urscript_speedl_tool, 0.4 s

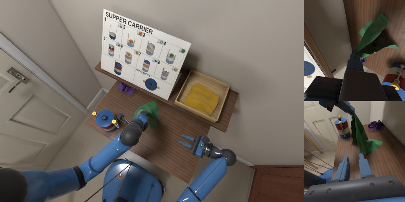R 178 813 126, -78 46 42, 47 0 88, 27. L -33 770 255, 20 71 67, -60 63 -49, 2. Base. Camera 1037, 2 92 40, 100 -2 0

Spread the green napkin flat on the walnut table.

speedl(in_tool([0.000, 0.000, 0.000, 0.00, 0.00, 0.00]), a=5) # right
rq_move(181) # right
speedl(in_tool([0.002, -0.067, -0.103, 0.11, 0.10, -0.28]), a=5) # left
rq_move(248) # left
set_base([0.000, 0.000, 0.000])
